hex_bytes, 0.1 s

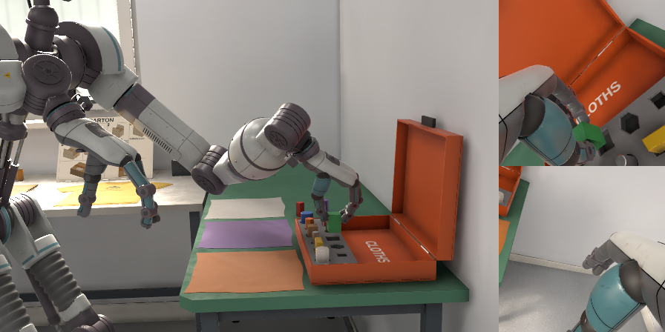R -242 239 913, 0 100 0, 91 0 -41, 119, tips 21 -14 152, 30 130 154, 6 130 155. L 193 355 1250, -2 96 28, -100 -1 -1, 25, tips 22 -33 153, 30 -78 155, 5 -79 155. Camera 461, -1 18 98, 100 4 0

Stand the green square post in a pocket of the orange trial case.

80080080080080080000080080080080080080080080080080B800811800800800E97800800800800800800800800800
